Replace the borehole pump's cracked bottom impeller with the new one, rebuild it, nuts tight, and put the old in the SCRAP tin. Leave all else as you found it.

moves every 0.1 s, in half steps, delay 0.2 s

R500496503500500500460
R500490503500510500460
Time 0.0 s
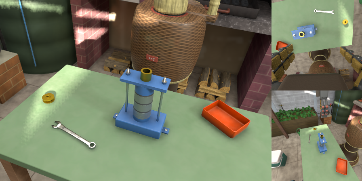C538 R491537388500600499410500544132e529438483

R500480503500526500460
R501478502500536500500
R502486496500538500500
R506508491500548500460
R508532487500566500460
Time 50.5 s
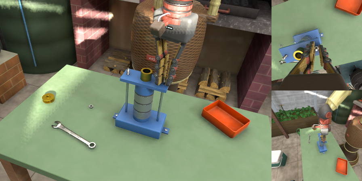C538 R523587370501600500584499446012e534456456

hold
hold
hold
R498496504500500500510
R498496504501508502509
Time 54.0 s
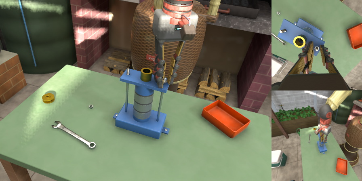C538 R523587370500600500598500522021e535456456

hold
hold
hold
R497496502500492500497
R497496502500454500497
R497496502498410501505
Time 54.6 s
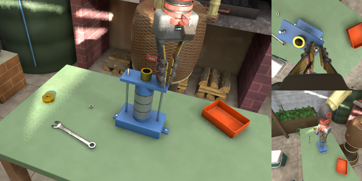C538 R523587370500600500598500522012e535456456

R497496502498388501500
R498496504500384500500
R498496504500384500500
R498496501500384500500
R501496502499384498500
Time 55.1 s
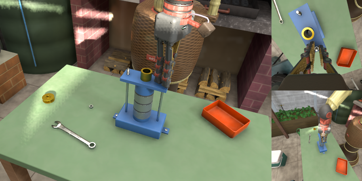C538 R523587371500600500557500582013e535456456

R503496500499384498504
R504494502500384500500
R504494505500384500500
R502494506500384497500
R500494503500386497505
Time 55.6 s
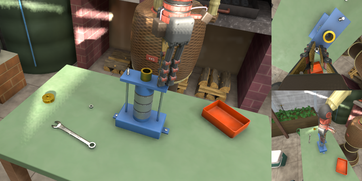C538 R522587370500600500466500594014e535456456

R500494503502384499500
R500496503500384500500
R500496503500384500500
R501496504500384500500
R501494504499384498500
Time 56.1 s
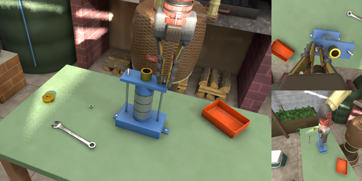C538 R522587370500600500400500506013e535456456

R501494504500386497500
R500496503502386499500
R498496504500384500500
R499496506500384500500
R499496506499384498500
